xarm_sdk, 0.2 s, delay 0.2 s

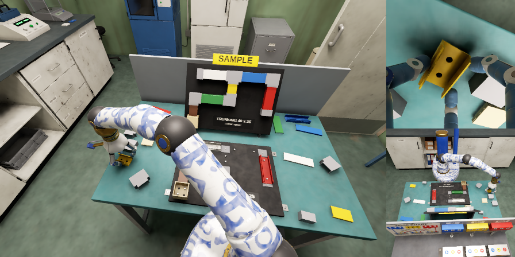R 385 515 891, 1 -1 -100, 99 -15 1, 49, tips 0 -35 147, 27 17 146, -26 16 146. Base. Camera 17 161 1553, 65 8 -76, 12 -99 0
arm.set_servo_cartesian([384.8, 515.4, 890.7, 179.2, 0.4, 81.2])
arm.set_gripper_position(296)
arm.move_thumb(0.0, -35.5, 146.9)
arm.move_index(27.5, 16.6, 146.0)
arm.move_middle(-26.1, 16.0, 145.9)
base.move(0.0, 0.0, 0.0)

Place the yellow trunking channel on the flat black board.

arm.set_servo_cartesian([392.0, 457.4, 938.3, 179.1, 0.2, 71.3])
arm.set_gripper_position(204)
arm.move_thumb(0.0, -27.6, 144.6)
arm.move_index(25.1, 10.2, 145.0)
arm.move_middle(-26.1, 11.9, 145.8)
